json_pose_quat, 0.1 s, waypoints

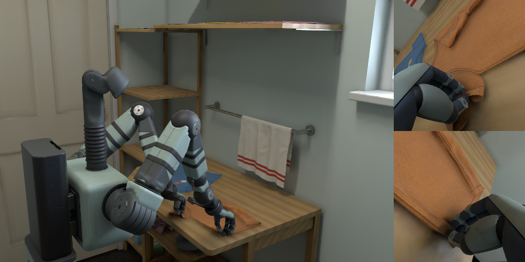R 473 -124 12, 1 -1 -100, 100 -2 1, 0, tips 14 36 102, 17 48 104, 4 49 103, -10 49 102. L 413 83 12, 1 0 -100, -90 -43 -1, 0, tips 12 -40 99, 16 -49 104, 3 -48 103, -11 -50 102. Base. Camera -351 -1104 726, 56 79 -25, 82 -58 1
{"right": {"position": [0.473, -0.124, 0.012], "rotation": [0.008, 0.713, 0.701, -0.002], "gripper": 0.000, "thumb": [0.014, 0.036, 0.102], "index": [0.017, 0.048, 0.104], "middle": [0.004, 0.049, 0.103], "ring": [-0.010, 0.049, 0.102]}, "left": {"position": [0.413, 0.083, 0.012], "rotation": [0.003, -0.845, 0.534, -0.002], "gripper": 0.000, "thumb": [0.012, -0.040, 0.099], "index": [0.016, -0.049, 0.104], "middle": [0.003, -0.048, 0.103], "ring": [-0.011, -0.050, 0.102]}, "base": [0.000, 0.000, 0.000]}

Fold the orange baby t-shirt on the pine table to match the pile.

{"right": {"position": [0.475, -0.123, 0.010], "rotation": [0.007, 0.712, 0.702, -0.004], "thumb": [0.017, 0.057, 0.090], "index": [0.017, 0.034, 0.098], "middle": [0.004, 0.044, 0.101], "ring": [-0.010, 0.048, 0.102]}, "left": {"position": [0.415, 0.084, 0.009], "rotation": [0.001, -0.845, 0.534, 0.001], "thumb": [0.016, -0.060, 0.088], "index": [0.016, -0.032, 0.097], "middle": [0.004, -0.042, 0.101], "ring": [-0.011, -0.047, 0.102]}}
